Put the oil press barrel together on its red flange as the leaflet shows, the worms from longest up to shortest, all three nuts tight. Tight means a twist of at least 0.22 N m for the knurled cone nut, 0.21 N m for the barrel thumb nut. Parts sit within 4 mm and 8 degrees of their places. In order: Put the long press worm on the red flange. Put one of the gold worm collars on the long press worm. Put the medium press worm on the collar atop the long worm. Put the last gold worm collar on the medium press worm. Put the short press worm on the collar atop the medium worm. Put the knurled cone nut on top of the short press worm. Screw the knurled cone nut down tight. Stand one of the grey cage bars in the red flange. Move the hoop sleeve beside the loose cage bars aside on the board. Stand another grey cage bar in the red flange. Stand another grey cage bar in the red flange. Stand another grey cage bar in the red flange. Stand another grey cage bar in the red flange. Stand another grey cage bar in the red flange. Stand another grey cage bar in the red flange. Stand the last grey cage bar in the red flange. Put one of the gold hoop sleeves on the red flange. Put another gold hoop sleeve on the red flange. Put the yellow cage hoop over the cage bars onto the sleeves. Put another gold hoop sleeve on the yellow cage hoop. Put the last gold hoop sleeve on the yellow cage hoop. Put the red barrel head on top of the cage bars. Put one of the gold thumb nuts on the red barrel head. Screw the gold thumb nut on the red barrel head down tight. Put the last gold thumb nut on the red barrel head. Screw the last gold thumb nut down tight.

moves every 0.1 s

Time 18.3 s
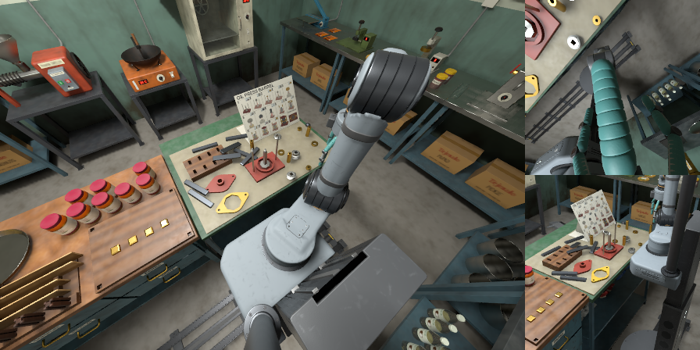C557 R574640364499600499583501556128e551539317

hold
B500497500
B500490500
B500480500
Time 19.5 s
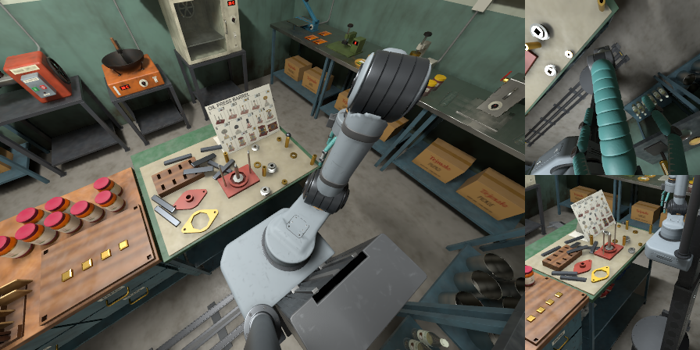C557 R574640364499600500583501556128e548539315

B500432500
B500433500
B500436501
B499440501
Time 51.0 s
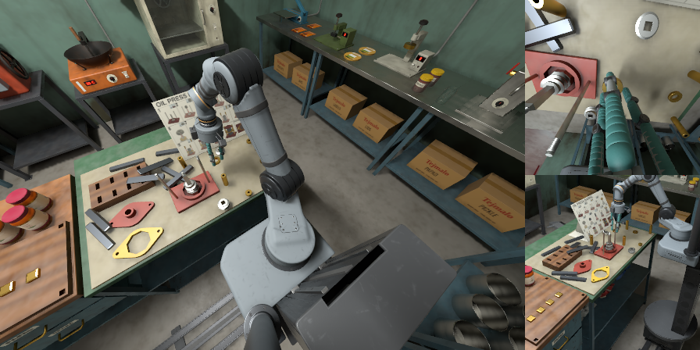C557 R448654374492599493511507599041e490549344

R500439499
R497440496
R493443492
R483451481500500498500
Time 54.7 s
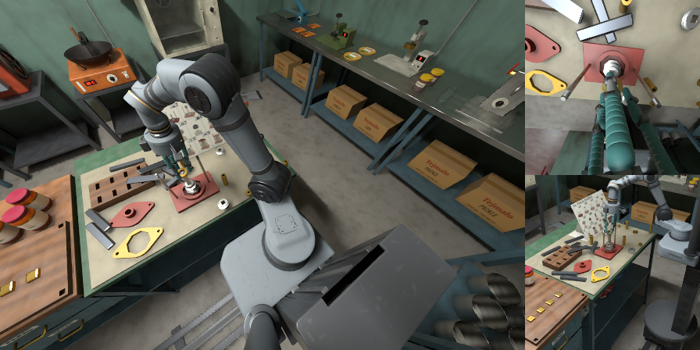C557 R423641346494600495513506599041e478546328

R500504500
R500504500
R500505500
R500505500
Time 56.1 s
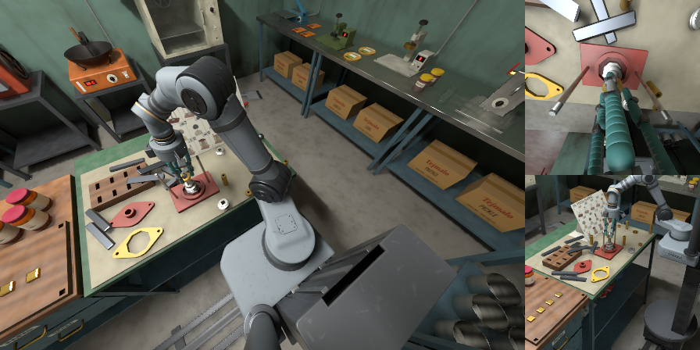C557 R423649346494600495513505599041e475548330

R500524500
R500516500
R500510499
R500508499
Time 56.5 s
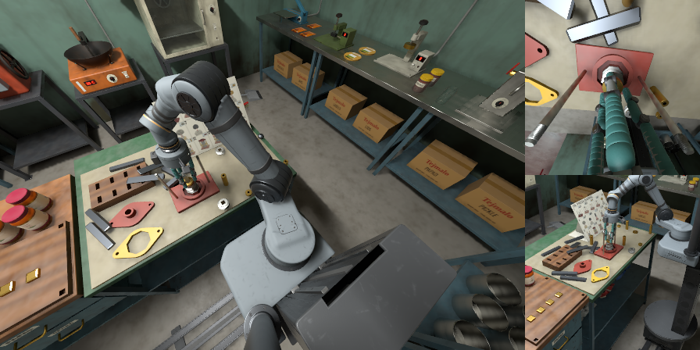C557 R423659346494600495512505599041e472550331

R500505500
R500502500
hold
hold
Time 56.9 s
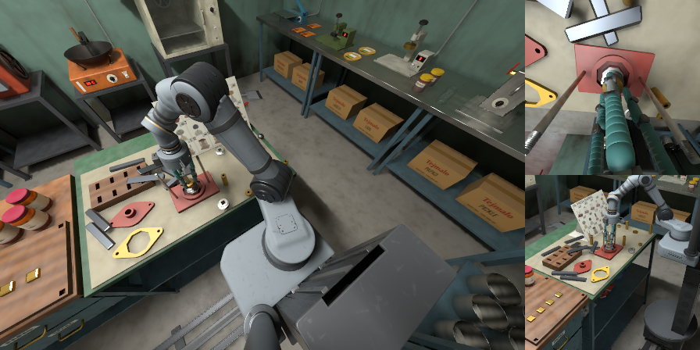C557 R423660346494600495512505599041e471551332

R500500500500500500514
R500500500500500500513
hold
hold
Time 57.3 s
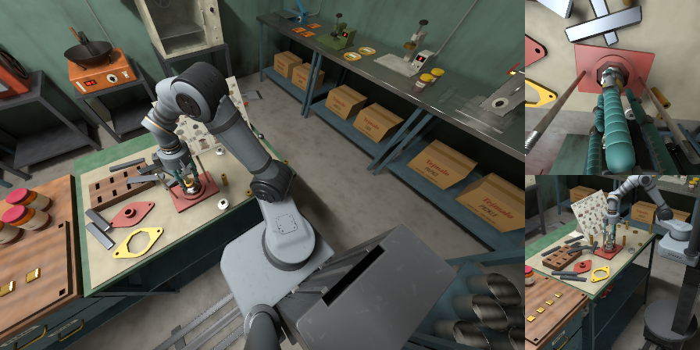C557 R423660346494600495512506599054e471551332

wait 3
R500499500
R500495500
R500488500
R500477500
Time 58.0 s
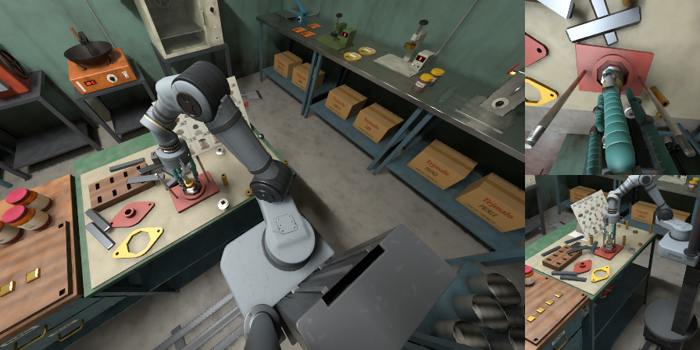C557 R423659346494600495512506599054e472550331

R501465500
R501456500
R501450500
R505450498500500499503
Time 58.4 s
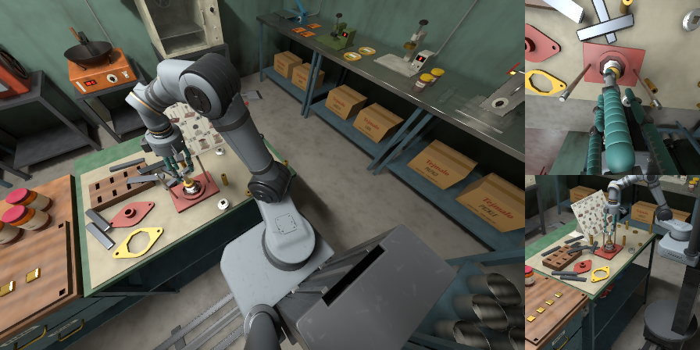C557 R423639346493600495512505599054e479545328

R512455495
R522479492501500498507
R532513488502500497500
R537537485501500497503
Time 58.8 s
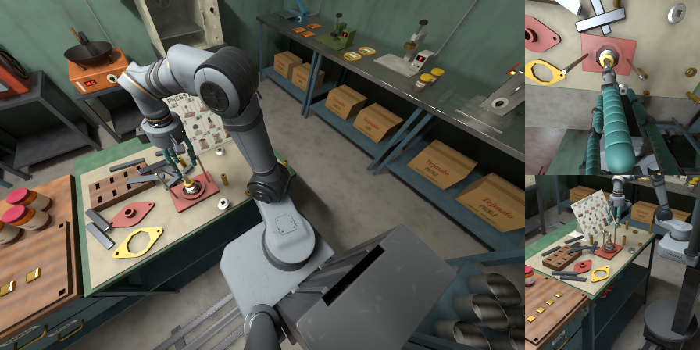C557 R432631342495600497512503599061e488541324

R537545485501500497500
R536546486501500498504
R534546486501500498500
R530544488
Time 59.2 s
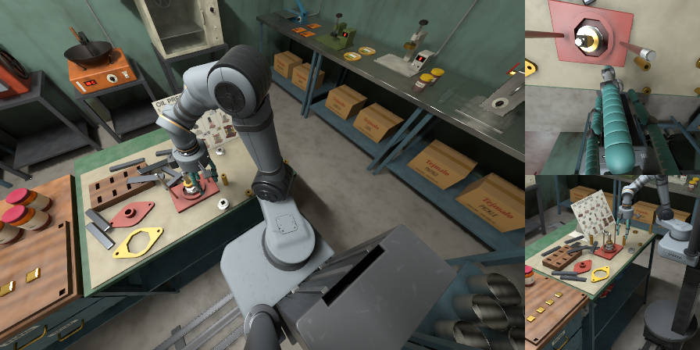C557 R447651336498600499512501599068e493541322

R522541490500500499500
R513534494500500499500e486509508
R506524497e489509507
R503514499e494508505
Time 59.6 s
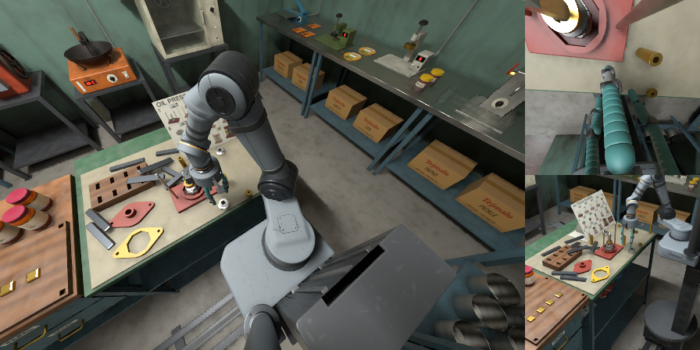C557 R454666333500600500512500599068e487544325

Re500503502
R499501500
hold
hold
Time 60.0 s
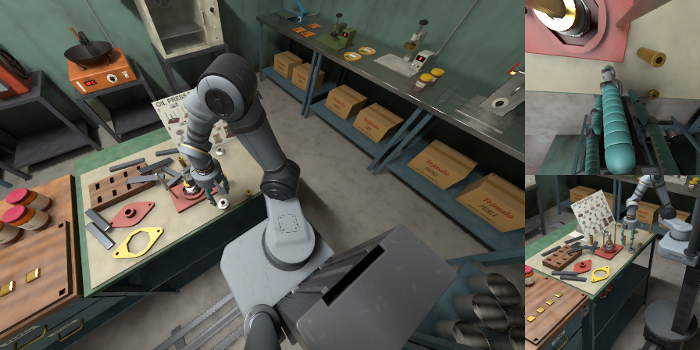C557 R455668333500600500512500599068e487545325

hold
R506504495e504502499
R511509490e504505498
R512515488e500506497
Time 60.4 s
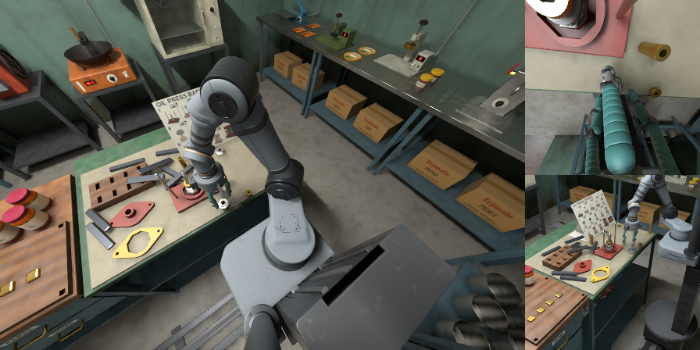C557 R457671331500600500512500599068e488546325

R509519490e493511499
R505521495e493512501
R502518499e492514503
R501514500
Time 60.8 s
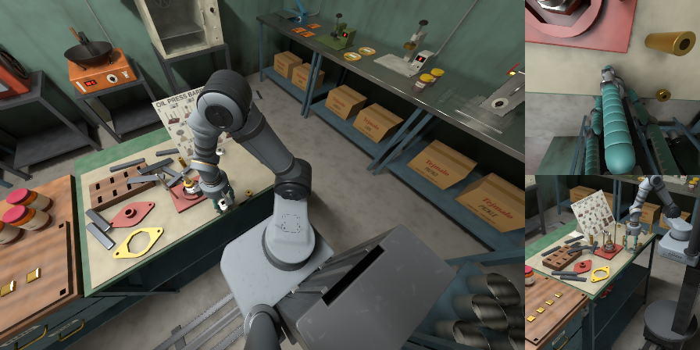C557 R459680329500600500512500599068e485551325

R500509500
hold
hold
hold
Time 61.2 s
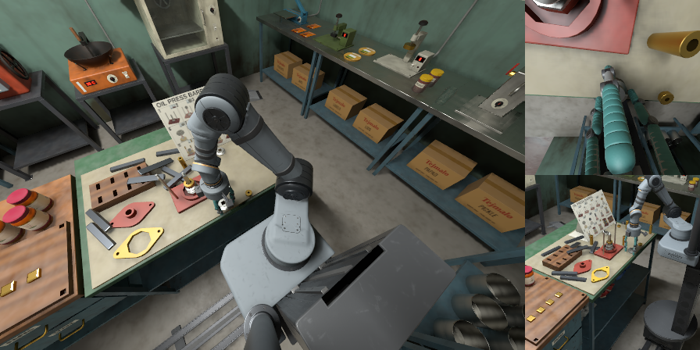C557 R460681329500600500512500599068e483553325

R500500500500500500474
hold
hold
hold
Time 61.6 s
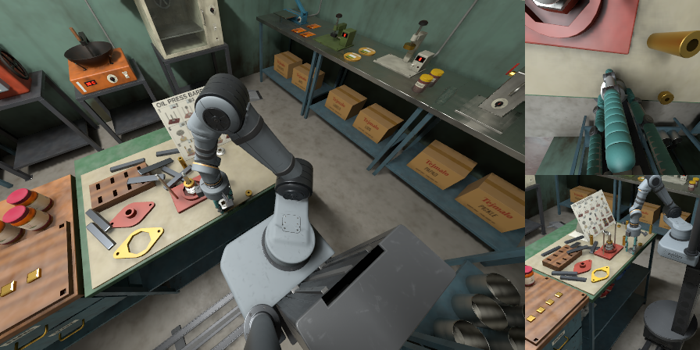C557 R460681329500600500512500599052e483553325

hold
hold
hold
hold
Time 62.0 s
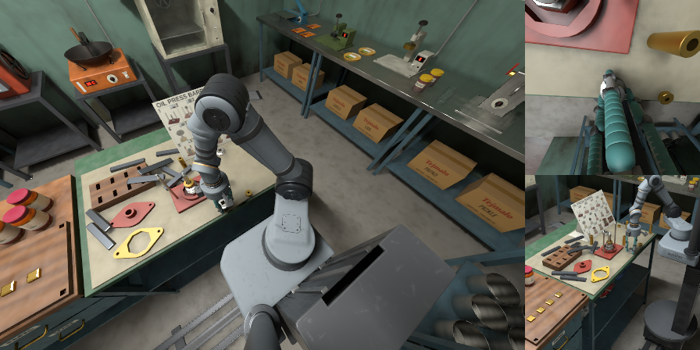C557 R460681329500600500512500599050e483553325

hold
hold
R499491499
R499479499
R500466500
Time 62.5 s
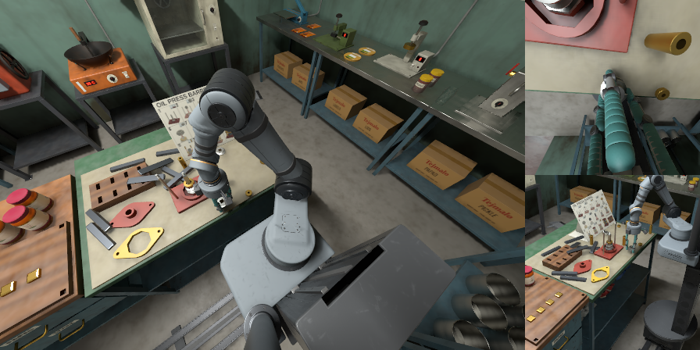C557 R459675329500600500512500599050e486550324

R500455500
R499446501
R496442502
R486445507500501499500
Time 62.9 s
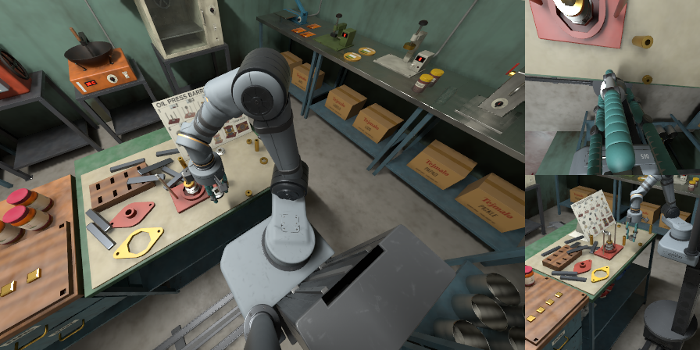C557 R458652329499600500512500599050e502541322

R475450512
R462461518
R453472522500501499500
R449480524
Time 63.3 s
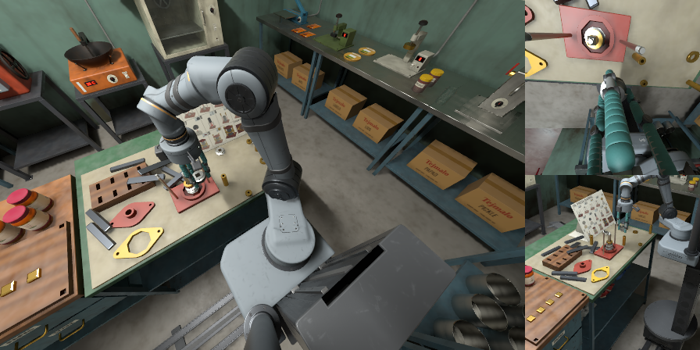C557 R441636337501600498513502599050e496542323

R449486524
R456494521
R465501516
R478508510
